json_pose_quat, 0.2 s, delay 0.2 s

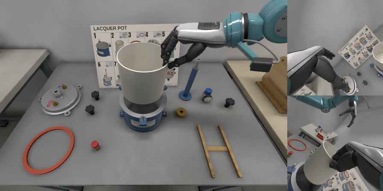R 474 -69 1063, 15 42 -89, 31 84 45, 0, tips 16 39 124, 22 52 125, 4 54 125. L 501 218 1262, 0 0 -100, -100 0 0, 96, tips 15 12 123, 21 -106 124, 4 -106 125. Base. Head 0 50. Camera 179 0 1277, 64 0 -77, 0 -100 0
{"right": {"position": [0.474, -0.069, 1.063], "rotation": [0.039, 0.173, 0.958, 0.227], "gripper": 0.000, "thumb": [0.016, 0.039, 0.124], "index": [0.022, 0.052, 0.125], "middle": [0.004, 0.054, 0.125]}, "left": {"position": [0.501, 0.218, 1.262], "rotation": [0.001, 0.707, -0.707, 0.000], "gripper": 0.096, "thumb": [0.015, 0.012, 0.123], "index": [0.021, -0.106, 0.124], "middle": [0.004, -0.106, 0.125]}, "base": [0.000, 0.000, 0.000], "head": [-0.002, 0.874]}

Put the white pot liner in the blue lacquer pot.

{"right": {"position": [0.473, -0.068, 1.029], "thumb": [0.019, 0.058, 0.117], "index": [0.020, 0.039, 0.120], "middle": [0.005, 0.048, 0.122]}}
